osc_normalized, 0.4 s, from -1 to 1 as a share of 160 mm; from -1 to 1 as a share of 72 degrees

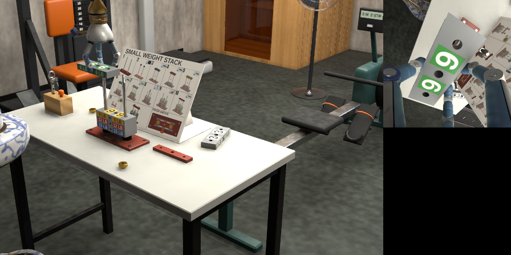R 411 -217 289, 0 0 -100, 100 0 0, 56, tips 0 -48 147, 25 17 145, -25 17 145. Base. Camera -644 -1589 773, 68 62 -39, 67 -74 0

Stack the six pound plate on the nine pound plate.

[0.364, 0.042, -0.069, 0.000, 0.000, 0.000, 0.43, 0.000, 0.000, 0.000, 0.000, 0.000, 0.000, 0.000, 0.000, 0.000, 0.000, 0.000, 0.000]
